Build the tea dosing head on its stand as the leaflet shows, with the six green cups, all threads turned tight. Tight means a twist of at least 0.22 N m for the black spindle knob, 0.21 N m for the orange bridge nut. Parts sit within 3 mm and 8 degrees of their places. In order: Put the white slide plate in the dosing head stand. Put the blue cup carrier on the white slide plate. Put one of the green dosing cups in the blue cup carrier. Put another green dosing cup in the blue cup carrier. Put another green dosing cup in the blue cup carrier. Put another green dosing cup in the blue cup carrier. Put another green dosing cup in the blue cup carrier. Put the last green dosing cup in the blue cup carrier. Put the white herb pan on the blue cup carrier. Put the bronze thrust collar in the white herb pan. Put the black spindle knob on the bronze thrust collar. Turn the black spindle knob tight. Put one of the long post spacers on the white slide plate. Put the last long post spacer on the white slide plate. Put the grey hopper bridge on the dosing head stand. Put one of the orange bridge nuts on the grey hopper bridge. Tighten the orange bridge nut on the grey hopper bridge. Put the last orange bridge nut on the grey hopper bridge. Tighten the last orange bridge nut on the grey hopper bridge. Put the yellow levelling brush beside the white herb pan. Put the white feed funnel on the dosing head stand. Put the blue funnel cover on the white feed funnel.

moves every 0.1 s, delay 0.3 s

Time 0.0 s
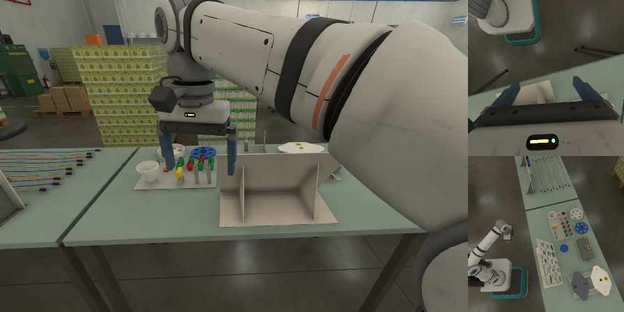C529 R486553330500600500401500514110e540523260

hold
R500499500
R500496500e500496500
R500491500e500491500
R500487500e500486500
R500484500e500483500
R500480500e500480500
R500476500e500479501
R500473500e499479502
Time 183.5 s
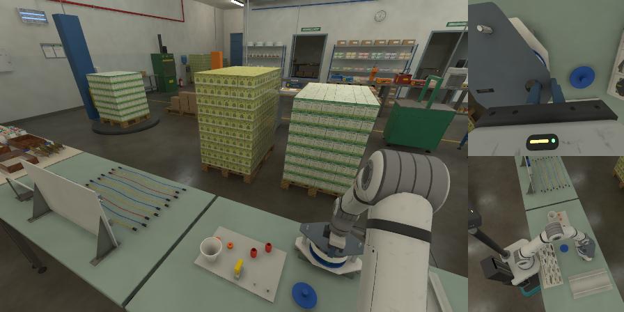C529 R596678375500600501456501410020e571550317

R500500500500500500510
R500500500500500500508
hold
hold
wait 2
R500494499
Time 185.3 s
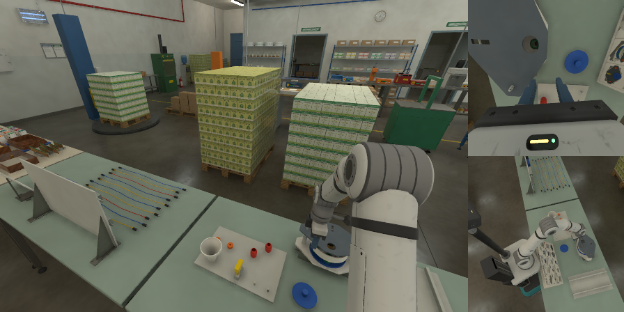C529 R577669380501600501474501404040e560545316

R453516514500486500500
R453516514500486500500
R452516514500485501500
R452516514501485501500
R453516514501486500500
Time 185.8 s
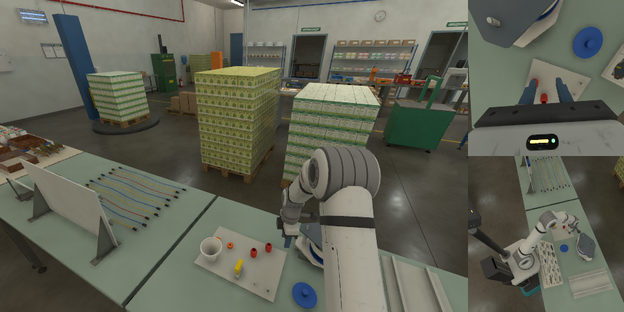C529 R549678388501600500504500400040e545553326

R453516514500486500500
R453516514500485501500
R453516514500485501500
R453516513500486500500
R454516513500486500500
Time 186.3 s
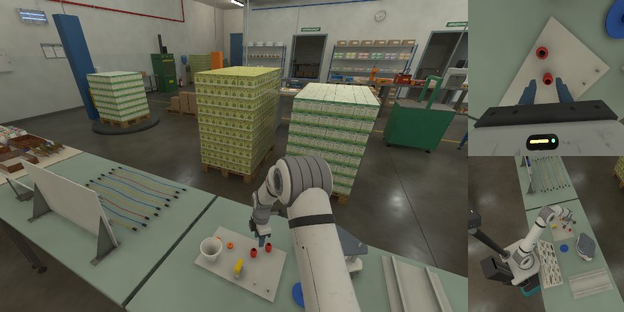C529 R526686395501600500529500404040e534561332

R462514511500488500500
R472513509501490501500
R483512505
R490511502
R496506501500500500500
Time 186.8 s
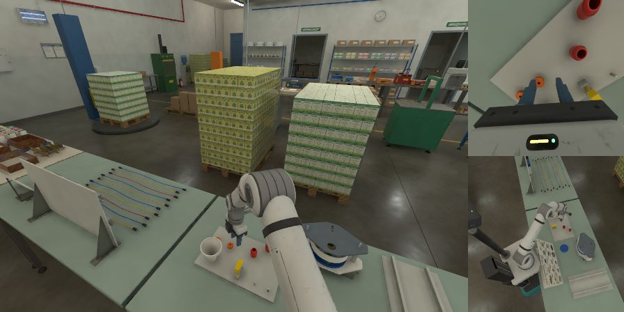C529 R500696402501600500554499416040e519575338

R499502501
hold
hold
hold
hold
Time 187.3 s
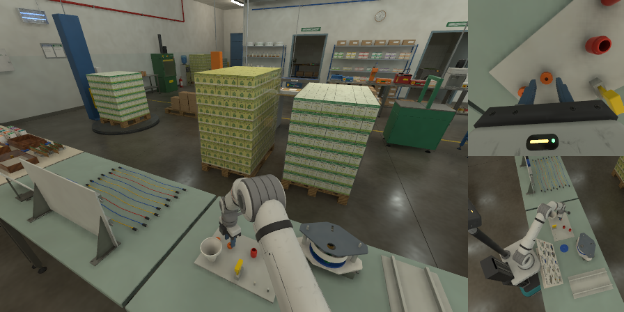C529 R496700404500600500557500418040e517578339

hold
R501504499
R501508499
R501512499
R500513500
R500512500
R500508500
hold
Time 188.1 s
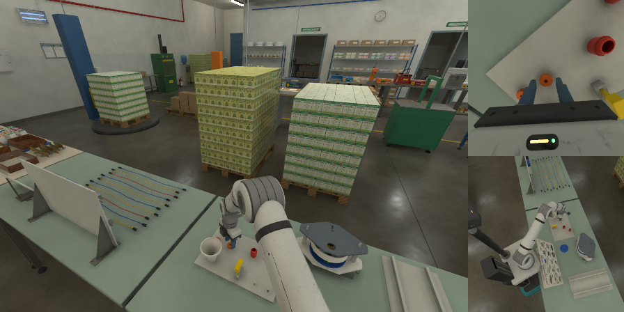C529 R497704403500600500557500418040e517581341

hold
R500500500500500500460
hold
hold
hold
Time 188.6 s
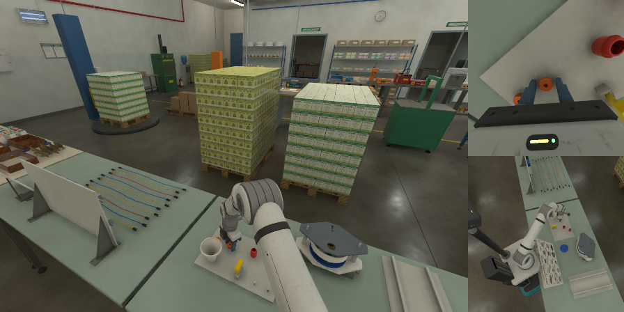C529 R497706404500600500557500418040e516582342

hold
hold
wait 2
R502493500
R506486500
R519480499500497500500
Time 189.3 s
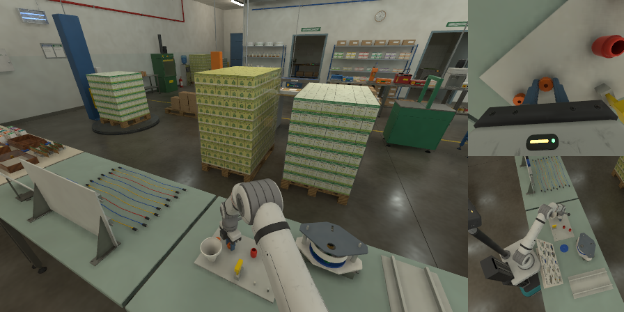C529 R497707404500600500557500418028e516582342

R532476498500494500500
R542474498500493500500
R547474498500492500500
R549475499500492500500
R550475499500492499500
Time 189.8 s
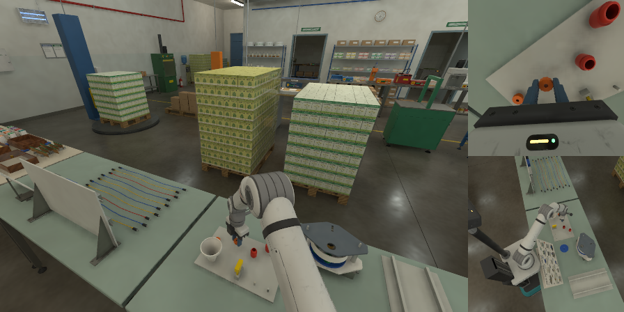C529 R509696403500600501563501422028e524572339

R549475498499492499500
R549475498500492500500
R549475498500492500500
R549475499500492500500
R549474499500492499500
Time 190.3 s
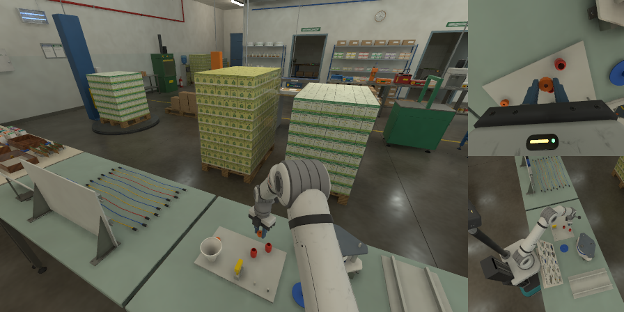C529 R536682403500600501574501432028e540562334

R549474499500492499500
R549475498499491500500
R549476499500491500500
R547482499500492499500
R542488499500493499500
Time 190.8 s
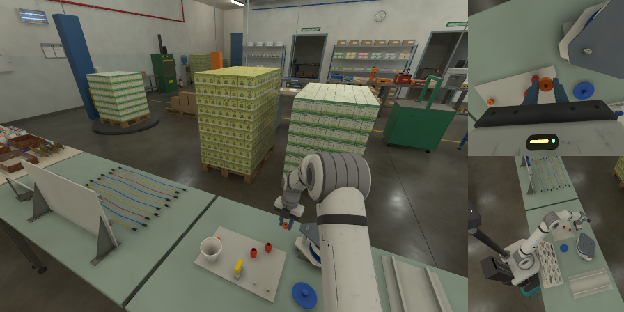C529 R562669402500600500584501445028e554555328

R528499499
R515506500500499500500
R506506500
hold
R500500499
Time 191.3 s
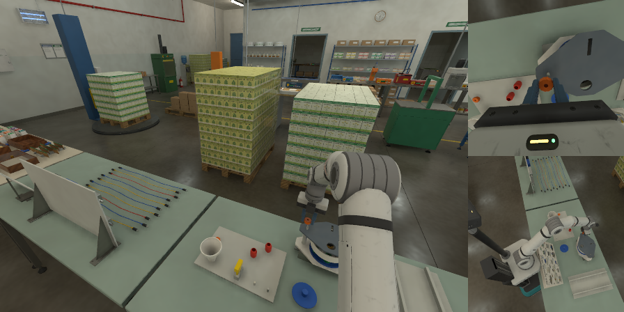C529 R580664402500600500588500453028e561555326

hold
hold
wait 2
R499504500
R500508500
R500509500
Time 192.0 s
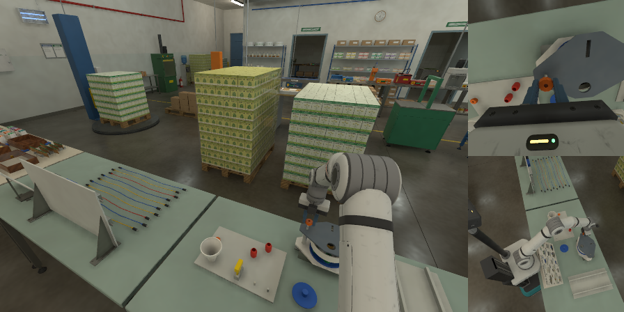C529 R581665402500600500588500453028e563556327

R500508500
R500508499
R500508500
R500507500
R500506500
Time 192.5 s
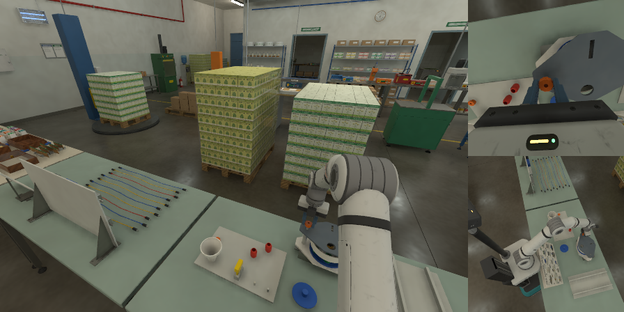C529 R581669402500600500588500453028e563557328

hold
hold
R500501500500521500500
R500501500500543500500
R500501500500551500500
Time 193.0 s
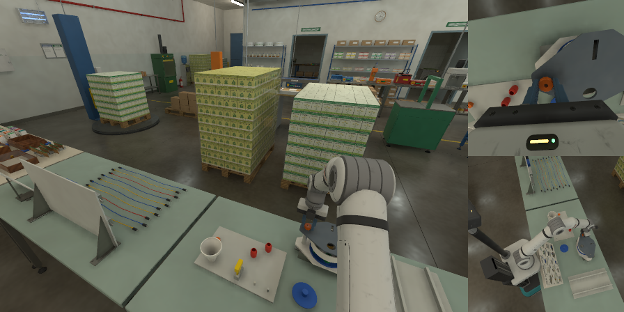C529 R581672402500600500588500453028e563559329

R500501500500552500500
R500501500500553500500
R500501500500553500500
R500501500500552500500
R500501500500552500500
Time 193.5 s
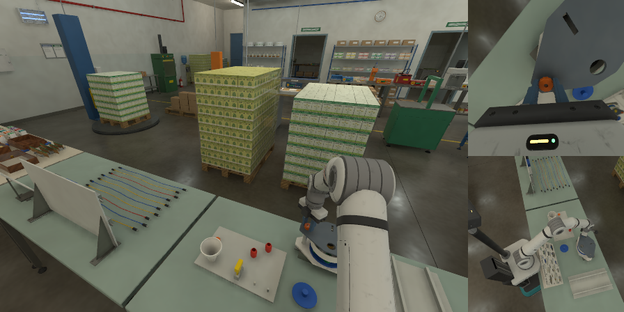C529 R581672402500600500529500404028e563559329

R500501500500552500500
R500501500500552500500
R500501500500552500500
R500501500500553500500
R500501500500553500500
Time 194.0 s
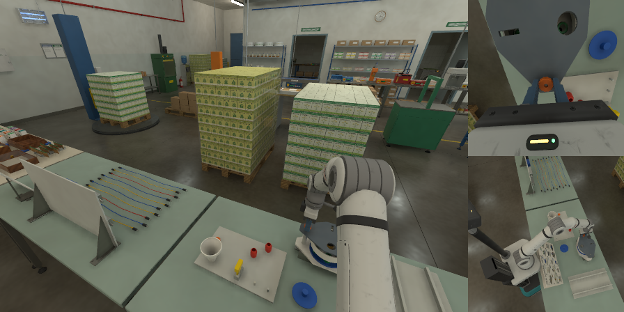C529 R581672402500600500446500416028e563559329

R500501500500552500500
R500501500500552500500
R500501500500552500500
R500501500500552500500
R500501500500553500500
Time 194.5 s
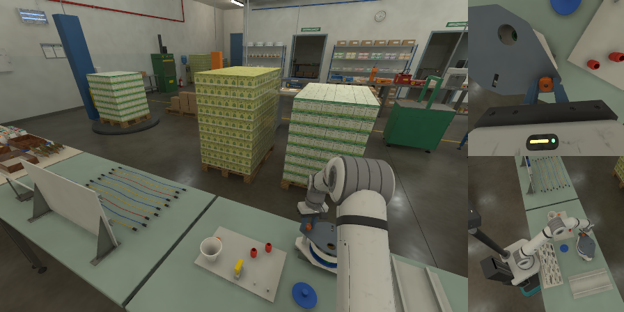C529 R581672402500600500400500507028e563559330

R500501500500553500500
R500501500500552500500
R500501500500552500500
R500500500500552500500
R500500500500552500500
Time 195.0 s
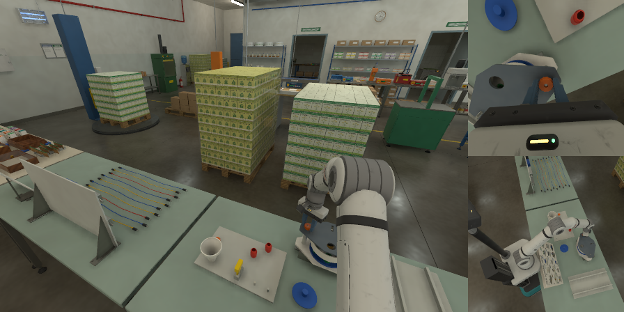C529 R581672402500600500450500586028e563559330

R500500500500552500500
R500500500500552500500
R500500500500552500500
R500500500500552500500
R500500500500552500500
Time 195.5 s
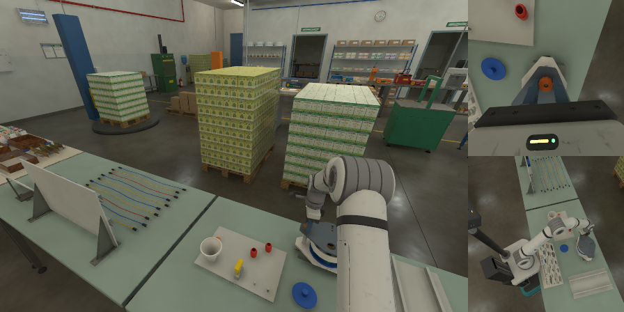C529 R581672402500600500543500590028e563559329

R500500500500552500500
R500500500500548500500
R500500500500530500500
hold
hold
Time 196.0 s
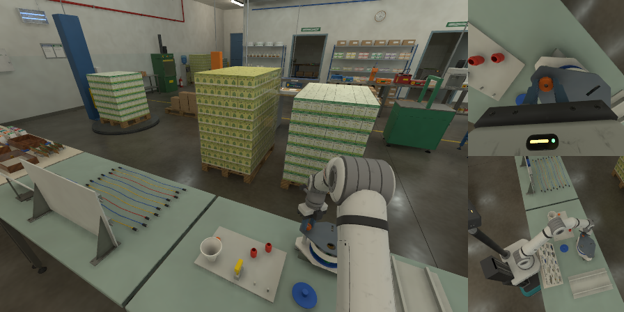C529 R581672402500600500597500524028e563559329

R500500500500500500500
R500500500500500500510
R500500500500500500507
hold
hold
R500500500500496500500
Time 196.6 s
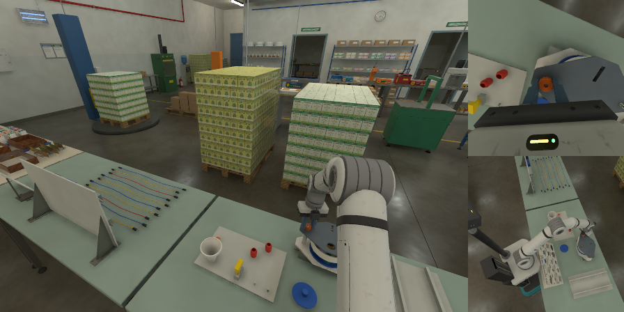C529 R581672402500600500600500498028e563559329

R500500499500477500500
R500500499500457500500
R500499500500448500500
R500499500500446500500
R500500500500445500500
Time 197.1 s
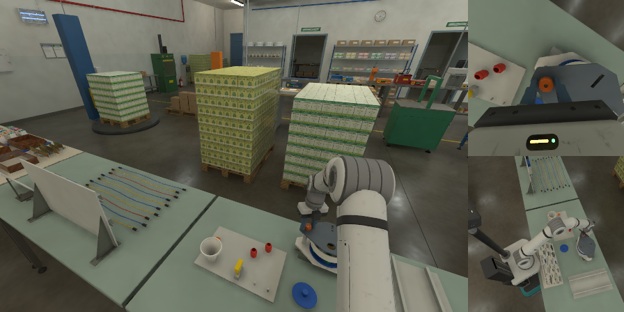C529 R581673402500600500595500531035e563559329

R500500500500445500500
R500500500500445500500
R500500500500445500500
R500500499500445500500
R500500499500445500500
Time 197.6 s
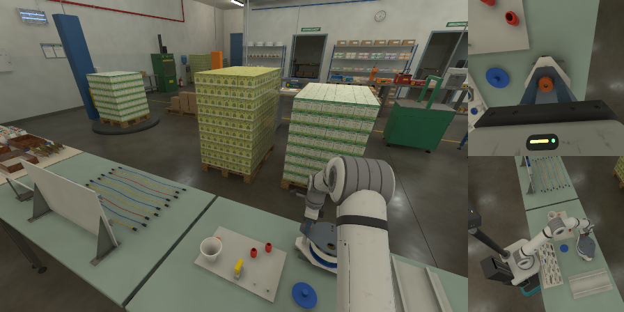C529 R581672402500600500523500597035e563559329

R500499500500445500500
R500499500500446500500
R500500500500446500500
R500500500500445500500
R500500500500445500500
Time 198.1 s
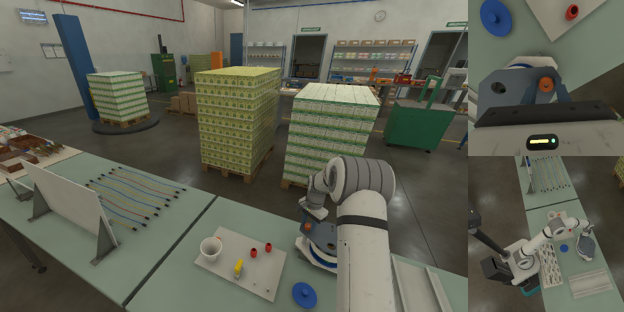C529 R581672402500600500436500577035e563559329

R500500500500445500500
R500500500500445499500
R500499500500445499500
R500499500500446500500
R500500500500446500500
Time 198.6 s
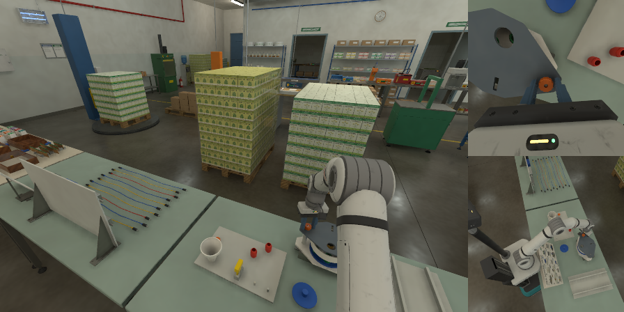C529 R581673402500600500403500475035e563559329

R500500499500445500500
R499500499500445500500
R500499500500445500500
R500500500500445500500
R500500500500446500500
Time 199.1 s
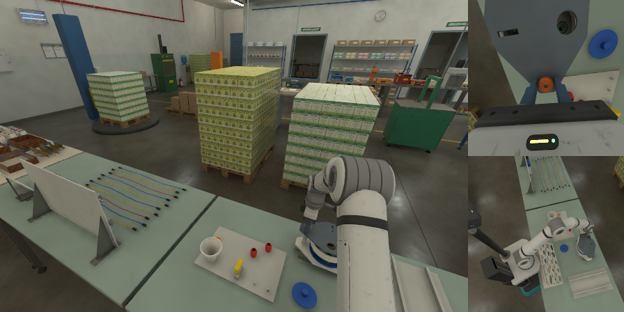C529 R581672402500600500472500404035e563559329

R500500500500446500500
R500499500500445500500
R500500500500449500500
R500500500500468500500
R500500499500488500500
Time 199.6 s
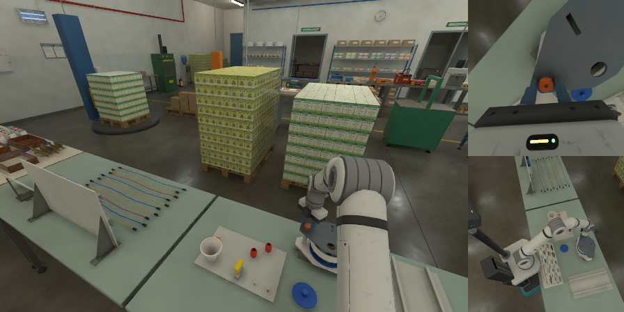C529 R581672402500600500559500420035e563559329

hold
R500499500501501500465
hold
R500500500500500500500
hold
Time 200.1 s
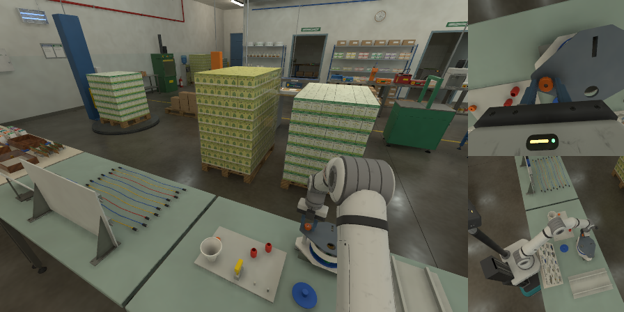C529 R581672402500600500586500448035e563559329

R500500500500504500500
R500500500500523500500
R500500500500543500500
R500500500500553500500
R500500500500555500500
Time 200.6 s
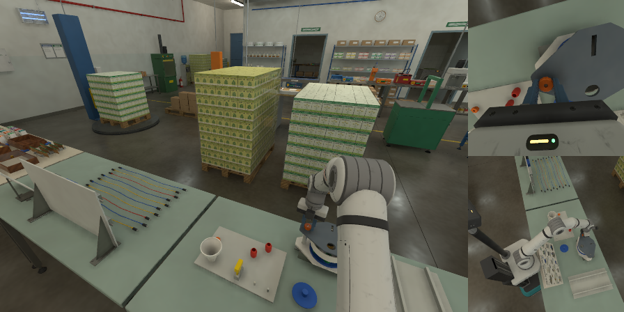C529 R581672402500600500582500443028e563559329

R500500500500555500500
R500500500500555500500
R500500500500555500500
R500500500500555500500
R500500500500555500500
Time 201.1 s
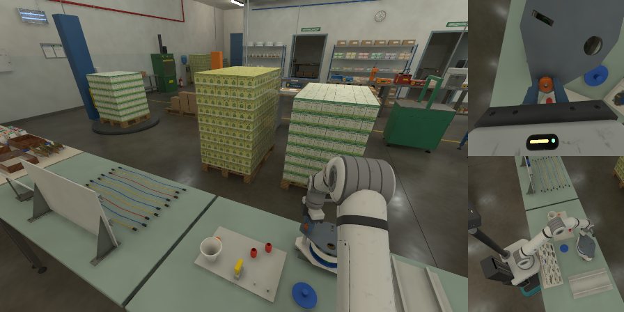C529 R581672402500600501487501401028e563559329

R500500500500555500500
R500500500500555500500
R500500500500555500500
R500500500500555500500
R500500500500555500500
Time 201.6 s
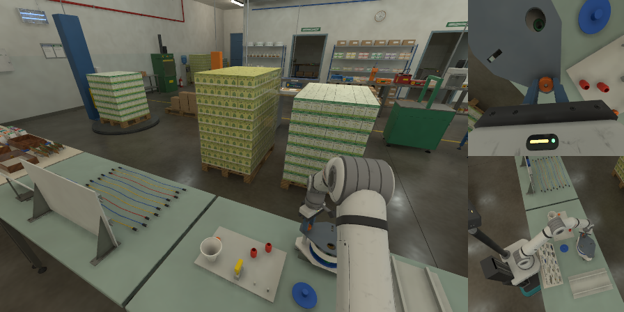C529 R581672402501600500408501460028e563559329

R500500500500555500500
R500500500500556500500
R500500500500556500500
R500500500501555500500
R500500500501555500500
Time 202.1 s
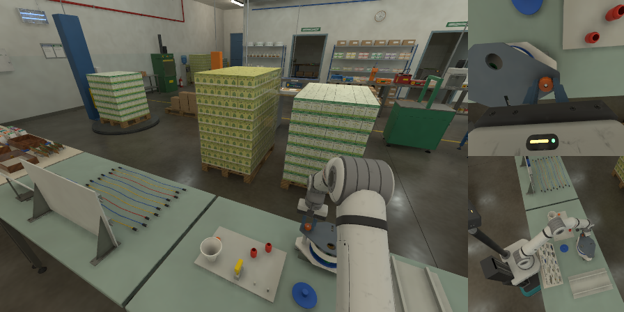C529 R581673402500600499419501559028e563559330

R500500500500555500500
R500500500500555500500
R500500500500555500500
R500500500500555500500
R500500500500555500500
